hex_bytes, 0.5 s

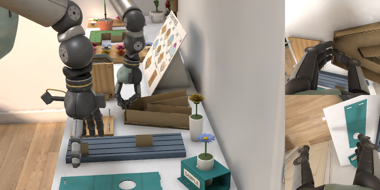R -155 545 1003, 0 100 0, 15 0 99, 126, tips 0 -75 145, 23 74 147, 0 74 147, -23 74 147. L -84 707 1613, -18 98 -1, 98 18 4, 0, tips 0 9 144, 23 -7 146, 0 -6 147, -23 -6 147. Camera 771, -1 39 92, 100 3 0

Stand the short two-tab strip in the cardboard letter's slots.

8008008008008008000008008008008008008008008008008008008007FB80B843800800800FFF80087F84C8007C88238007B681C8007C5814
